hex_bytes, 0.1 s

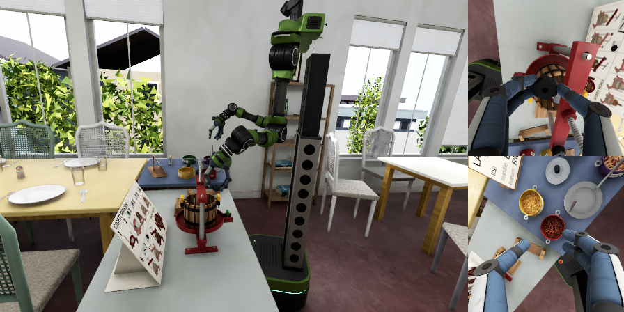R -129 319 1640, -35 94 3, 61 20 77, 51, tips 0 -35 145, 12 34 147, -12 34 147. L -55 390 919, -13 99 -4, -97 -14 -21, 29, tips 0 24 144, 12 -22 146, -12 -23 146. Base. Camera 1386, 1 27 96, 100 -5 0

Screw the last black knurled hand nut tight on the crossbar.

7FE7FC7FF80080080097D80080080080080080080080080088F8E57CD89480B7A4E3A800800800800800800800800800800800800
